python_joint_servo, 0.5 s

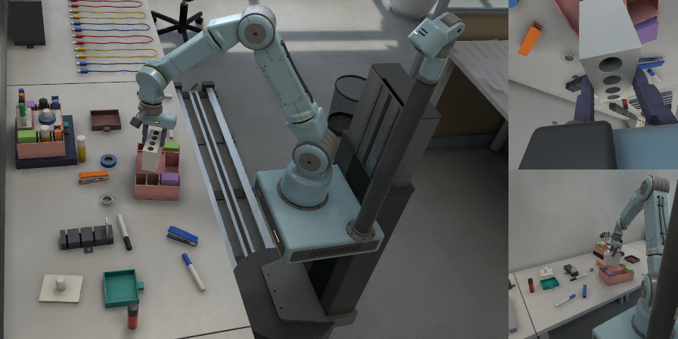R joints 39 32 18 104 -4 53 68, 529 -163 182, 12 26 -96, -92 38 -1, 41. Torso joints 476. Base. Camera 774 1123 1313, -32 -67 -67, -94 28 16
arm.servo_j([0.673, 0.551, 0.315, 1.823, -0.065, 0.925, 1.188])
arm.gripper.move(0.041)
torso.move(0.476)
base.move(0.000, 0.000, 0.000)

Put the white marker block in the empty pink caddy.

arm.servo_j([0.819, 0.526, 0.370, 1.985, -0.061, 0.886, 0.913])
arm.gripper.move(0.031)
